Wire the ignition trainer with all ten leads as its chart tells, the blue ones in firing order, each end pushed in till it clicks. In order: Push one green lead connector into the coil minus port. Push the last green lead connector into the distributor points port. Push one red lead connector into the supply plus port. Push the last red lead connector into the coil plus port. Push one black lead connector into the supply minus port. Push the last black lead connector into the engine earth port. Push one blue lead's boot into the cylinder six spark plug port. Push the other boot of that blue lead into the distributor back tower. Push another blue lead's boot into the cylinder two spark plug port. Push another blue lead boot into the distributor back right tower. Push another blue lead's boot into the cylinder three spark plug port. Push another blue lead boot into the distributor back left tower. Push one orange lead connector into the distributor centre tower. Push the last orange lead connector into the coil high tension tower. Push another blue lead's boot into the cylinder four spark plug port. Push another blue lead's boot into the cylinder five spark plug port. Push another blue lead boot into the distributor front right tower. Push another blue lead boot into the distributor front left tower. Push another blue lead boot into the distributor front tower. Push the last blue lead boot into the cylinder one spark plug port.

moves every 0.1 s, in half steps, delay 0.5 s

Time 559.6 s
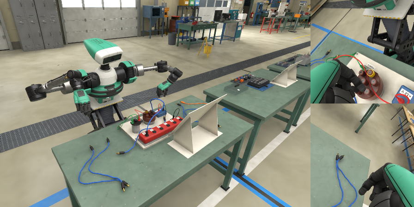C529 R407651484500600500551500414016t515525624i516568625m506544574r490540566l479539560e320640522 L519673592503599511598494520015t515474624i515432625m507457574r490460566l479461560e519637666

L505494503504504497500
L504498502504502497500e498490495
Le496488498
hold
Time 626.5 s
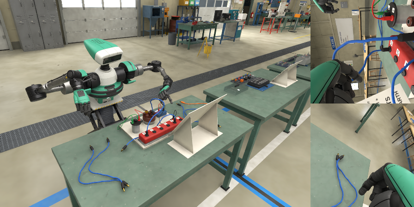C529 R407652484500600500551500414016t515525624i516568625m506544574r490540566l479539560e320641521 L528676568540556428580518558047t515496624i515411626m506457574r490460566l479460559e506648696

L496488500
L496488500
hold
L500496500
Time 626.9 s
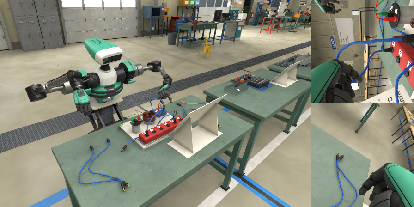C529 R407652484500600500551500414016t515525624i516568625m506544574r490540566l479539560e320641521 L527674568540556428580518558047t515496624i515411626m506457574r490460566l479460559e506648696

hold
hold
L494502504512502508500t500503500i500497500
L489504506524502514500t500509500i500492500
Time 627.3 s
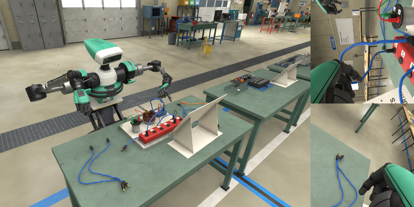C529 R407652484500600500551500414016t515525624i516568625m506544574r490540566l479539560e320641521 L526671568540556428580518558047t515496624i515411626m506457574r490460566l479460559e506648696

L488504507530500516500t500514500i500487499
L489502506532498517500t500513499i500488498
L488502507532500517500
L488504507532500517500i500497499
L488504507530500516500
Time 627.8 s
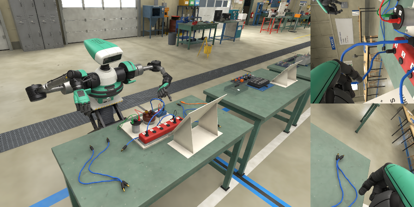C529 R407651484500600500551500414016t515525624i516568625m506544574r490540566l479539560e320641521 L525672569537562431579517558050t515497624i515409626m506457574r490460566l479460559e507648694

L489504506530500516500
L489504506530500516500
L487506505532500517500
L487506505532500517500
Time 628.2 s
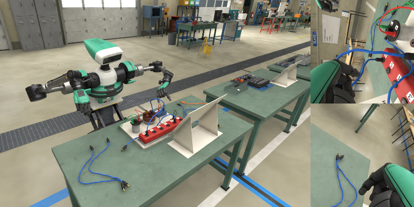C529 R407652484500600500551500414016t515525624i516568625m506544574r490540566l479539560e320641521 L523673571529580447577513562070t515511623i515395624m506457574r490460566l479460559e511648689

L489506504528500515500
L494504504517500510500
hold
hold
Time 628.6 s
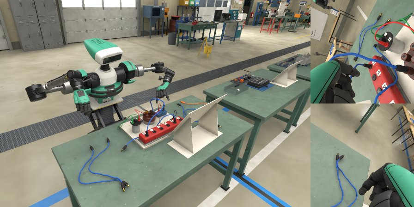C529 R407652484500600500551500414016t515525624i516568625m506544574r490540566l479539560e320641521 L520675573518593467576508565071t515512623i515395624m506457574r490460566l479460559e515648681

hold
hold
hold
hold
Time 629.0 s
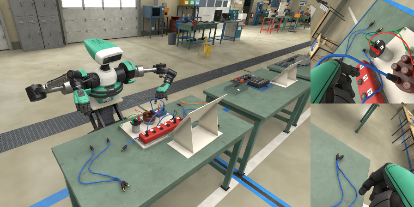C529 R407652483500600500551500414016t515525624i516568625m506544574r490540566l479539560e320641521 L517676575509598483575505566071t515512623i515395624m506457574r490460566l479460559e517648676

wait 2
L500496500
L499492502
L499490502
L499488502
L497488501
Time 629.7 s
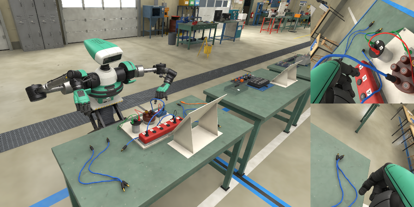C529 R407652484500600500551500414016t515525624i516568625m506544574r490540566l479539560e320641521 L517676575509598483575505566071t515512623i515395624m506457574r490460566l479460559e517648676

L496488503
L498488504
L499488502
L499488502
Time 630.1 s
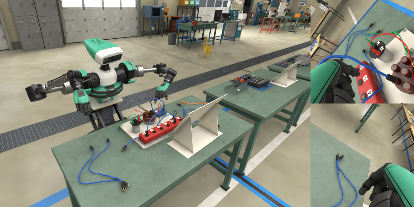C529 R407652484500600500551500414016t515525624i516568625m506544574r490540566l479539560e320641521 L517674575509598483575505566071t515512623i515395624m506457574r490460566l479460559e517647676

L499488502
L499488502
L499488502
L499488502
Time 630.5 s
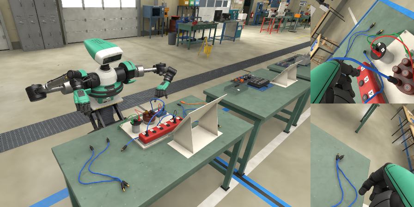C529 R407652484500600500551500414016t515525624i516568625m506544574r490540566l479539560e320641521 L517672576509598483575505566071t515512623i515395624m506457574r490460566l479460559e517647676

L498488504
L498488504
L499488502
L499488502
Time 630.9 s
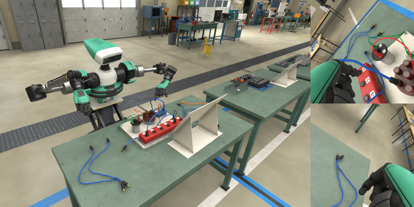C529 R407652484500600500551500414016t515525624i516568625m506544574r490540566l479539560e320641521 L517669576509598483575505566071t515512623i515395624m506457574r490460566l479460559e518646675

L499488502
L499488502
L499488502
L498488504
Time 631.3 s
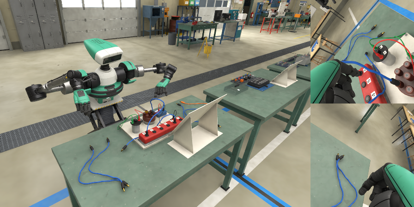C529 R407652484500600500551500414016t515525624i516568625m506544574r490540566l479539560e320641521 L517667576509598483575505566071t515512623i515395624m506457574r490460566l479460559e517646675

L498488504
L499488502
L497488501
L497488501
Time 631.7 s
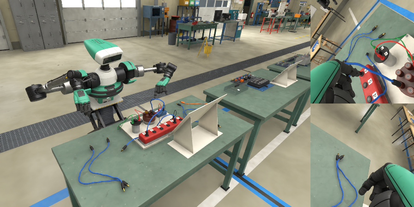C529 R407652484500600500551500414016t515525624i516568625m506544574r490540566l479539560e320641521 L516664577509598483575505566071t515512623i515395624m506457574r490460566l479460559e518645675

L498488504
L498488504
L499488502
L499488502
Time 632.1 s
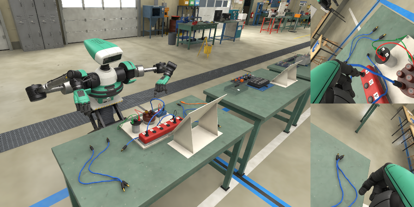C529 R407652484500600500551500414016t515525624i516568625m506544574r490540566l479539560e320641521 L516662577509598483575505566071t515512623i515395624m506457574r490460566l479460559e518645675

L499488502
L499488502
L499488502
L498488504
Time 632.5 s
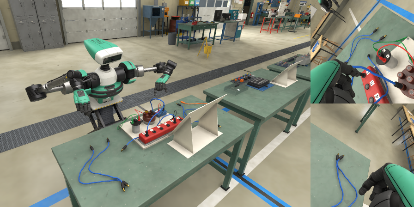C529 R407651484500600500551500414016t515525624i516568625m506544574r490540566l479539560e320641521 L516660578509598483575505566071t515512623i515395624m506457574r490460566l479460559e518645674

L498488504
L499488502
L499488502
L499488502
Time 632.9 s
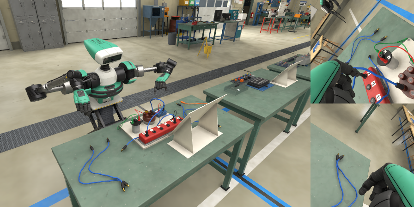C529 R407652484500600500551500414016t515525624i516568625m506544574r490540566l479539560e320641521 L516657578509598483575505566071t515512623i515395624m506457574r490460566l479460559e518644674

L499488502
L499488502e500490500
L498488504
L498488504
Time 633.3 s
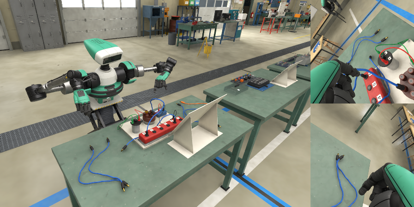C529 R407652484500600500551500414016t515525624i516568625m506544574r490540566l479539560e320641521 L515655578509598483575505566071t515512623i515395624m506457574r490460566l479460559e518644674

L497490501
L497488501
L499488502
L499488502
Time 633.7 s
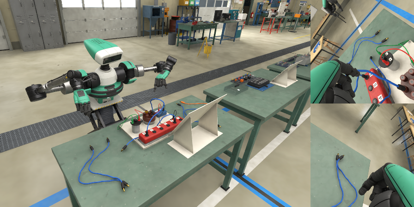C529 R407651484500600500551500414016t515525624i516568625m506544574r490540566l479539560e320641522 L515652579509598483575505566071t515512623i515395624m506457574r490460566l479460559e518642674

L498488504
L498488504
L499488502
L499490502
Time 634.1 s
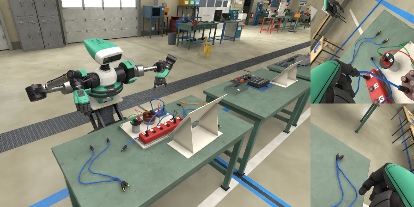C529 R407652484500600500551500414016t515525624i516568625m506544574r490540566l479539560e320641522 L515650579509598483575505566071t515512623i515395624m506457574r490460566l479460559e518642673

hold
hold
hold
hold
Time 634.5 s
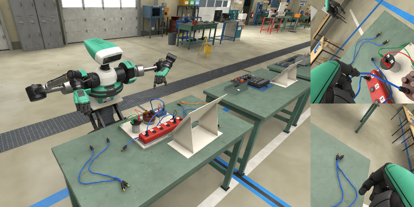C529 R407652484500600500551500414016t515525624i516568625m506544574r490540566l479539560e320641522 L515647580509598483575505566071t515512623i515395624m506457574r490460566l479460559e518641672

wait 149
L496498498492504507500t500491501i500504501
L492498494483508516500t500485501i500510501
L478498485475510526500t500485501i500512501
L461498475469510534500t500487500i500510500
L450496465469508538500t500487500i500510500
L444496460470504541500t500486500i500512500
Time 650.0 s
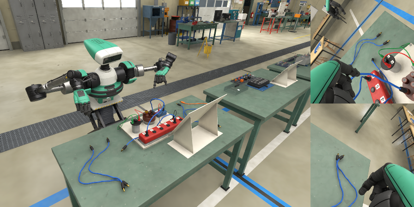C529 R407652484500600500551500414016t515525624i516568625m506544574r490540566l479539560e320641522 L514647580508598482575506566071t515512623i515395624m506457574r490460566l479460559e518641673

L437496455472498540500t500487500i500511500
L434498453476494542500t500490500i500511500
L431500450480490542500t500492500i500512500
L431504445483488541500t501500500i500505500
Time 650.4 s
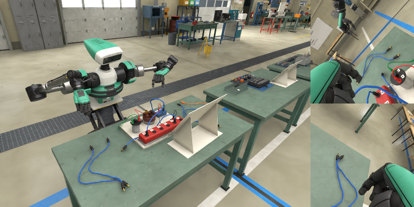C529 R407651484500600500551500414016t515525624i516568625m506544574r490540566l479539560e320641522 L508646575487592463576533556046t515493624i515409625m506457574r490460566l479460559e517645676

L431510439488484541500t502486497i502516497m500500498r500500498l500500499
L434516434492480540500t500498500i500504500m500500501r499500500l500501500
L436520430496478538500t500492498i501510498m500499500r500500499e512522461
L437524426499476535500t501482495i502519494m500499498r500499498l500500498
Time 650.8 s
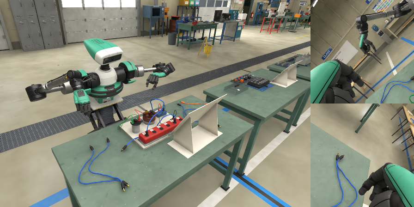C529 R407652484500600500551500414016t515525624i516568625m506544574r490540566l479539560e320641522 L495645566465578448563560549026t515480624i515422626m506457574r490460566l479460559e517647678

L441530424503476532500t499504501i499497501m500500501r500500501l500500501
L444536421506474529500l500500501
L449540421510474527500m500500502r500500502
L452542420512472526500t500505501
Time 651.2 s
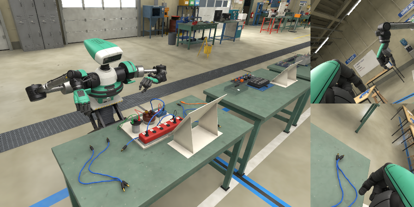C529 R407652484500600500551500414016t515525624i516568625m506544574r490540566l479539560e320641522 L478647550450559436533581549011t516471623i516434625m506457573r490460565l479461559e519653672

L454546419518472524500
L456550420521472521500
L460552421523472517500
L461556424525472516500
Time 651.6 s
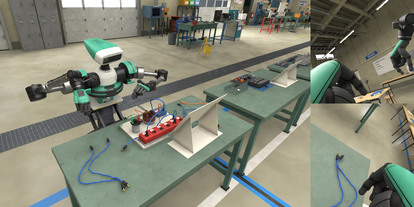C529 R407651484500600500551500414016t515525624i516568625m506544574r490540566l479539560e320641521 L468652535450550429508584554008t515469624i516437625m506457574r490460566l478461559e520659661

L464558430531472514500e468506403
L466560435534472512500e467494407
L472560443538474509500e462490411
L476564449540474508500e457488418
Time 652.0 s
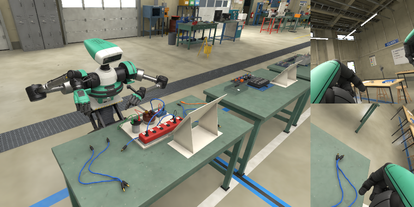C529 R407651484500600500551500414016t515525624i516568625m506544574r490540566l479539560e320641522 L457664516457552426480574564016t515475625i515432626m506456574r490460566l478461560e518669636

L478564457543476503500e454482423
L482564463544478501500e452480429
L486564469547480498500
L489564473548484496500
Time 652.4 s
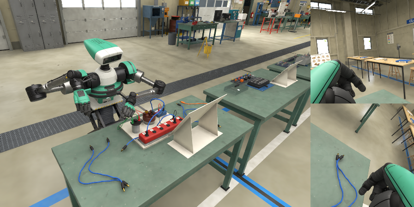C529 R407652484500600500551500414016t515525624i516568625m506544574r490540566l479539560e320641521 L451678502465564432459555573016t515475625i515432626m506456574r490460566l478461560e510669616

L492564479549486494500
L501564487547488494500
L523562513538492494500
L545558537525494494500e513504510
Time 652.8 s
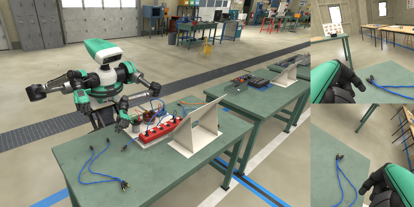C529 R407652484500600500551500414016t515525624i516568625m506544574r490540566l479539560e320641521 L448693493474582450445530578016t515475625i515432626m506456574r490460566l478461560e500666601

L556546551512498497500
L553530552
L540518541500500500500
L527510526
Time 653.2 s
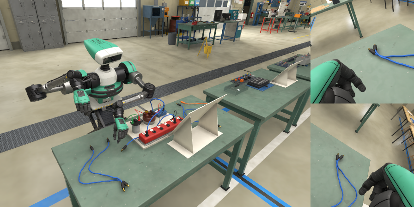C529 R407652483500600500551500414016t515525624i516568625m506544574r490540566l479539560e320641521 L448707491481596479437505578016t515475625i515432626m506456574r490460566l478461560e490665592

L512504512
L505502504
hold
hold
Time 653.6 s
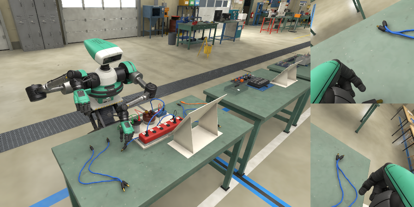C529 R408651484500600500551500414016t515525624i516568625m506544574r490540566l479539560e320641521 L459716501483598487436499577016t515475625i515432626m506456574r490460566l478461560e499667600

hold
L497502496501498498500
L494504495
L492506494501498498500
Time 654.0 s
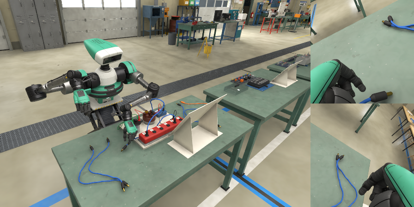C529 R407652484500600500551500414016t515525624i516568625m506544574r490540566l479539560e320641521 L462717504483598486436500577016t515475625i515432626m506456574r490460566l478461560e500668602

L494508495
L496508494501498498500
L495506496
L494508495500498500500
L495508496500498500500
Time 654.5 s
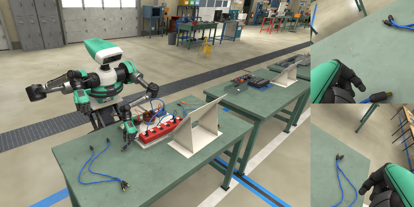C529 R407652484500600500551500414016t515525624i516568625m506544574r490540566l479539560e320641521 L461718503484598487435500576016t515475625i515432626m506456574r490460566l478461560e499668600

L495508496501498498500
L497508496
L498510499e495498496
L500512500e499498497
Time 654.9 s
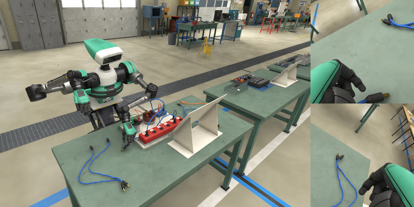C529 R407652484500600500551500414016t515525624i516568625m506544574r490540566l479539560e320641521 L460719502485598487435500576016t515475625i515432626m506456574r490460566l478461560e497668599

L500510500
L500510500
L500508500
L500510500
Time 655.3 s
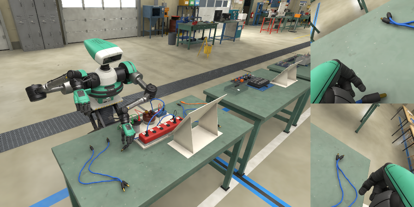C529 R407652484500600500551500414016t515525624i516568625m506544574r490540566l479539560e320641521 L459721501486598487433500575016t515475625i515432626m506456574r490460566l478461560e496669598

hold
hold
hold
Lt500494500i500507500
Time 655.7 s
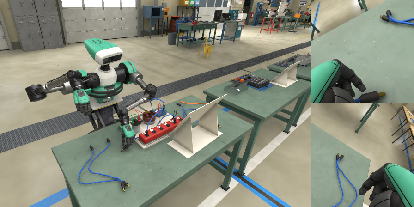C529 R407652484500600500551500414016t515525624i516568625m506544574r490540566l479539560e320641521 L459724501486598487434500575016t515475625i515432626m506456574r490460566l478461560e495670598

L499500502
Lt500494500i500507500
Lt500495500i501507500
Lt500495500i501507500
Lt500499500i501504499
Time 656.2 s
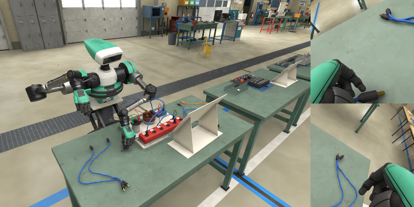C529 R407652484500600500551500414016t515525624i516568625m506544574r490540566l479539560e320641521 L459725501486598487434500575015t515474625i515432626m506456574r490460566l478461560e495670598

Lt501491497i502511496m500500499r500500499l501500499
Lt502483493i503518492m500500497r500500497l501500497
Lt503477491i504521491
Lt502478492m500500497r500500497l501500497
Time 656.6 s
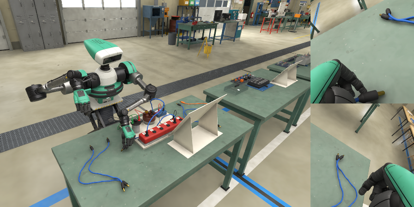C529 R407652484500600500551500414016t515525624i516568625m506544574r490540566l479539560e320641521 L459725501486598487434500575005t515468625i515440627m506456574r490460566l478461560e495670598

Li500520491m500500497r500500497l501500497
Lt502492498i493506498m500500497
Li493503498m500500497r500500497l500500498
Li495506497m500500497r500500497l500500498
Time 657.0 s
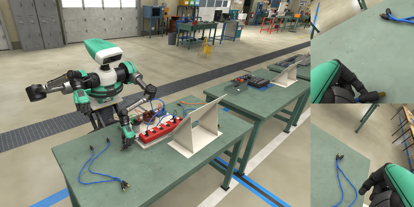C529 R407652484500600500551500414016t515525624i516568625m506544574r490540566l479539560e320641521 L459725501486598487434500575002t515467624i516443625m506456572r490460564l479461558e495670598

Lt504497500i499504499m500500497l500500498
Li500504499m500500497r500499497l500499498
Lm500500497
Lt504495498i501505498l500499499
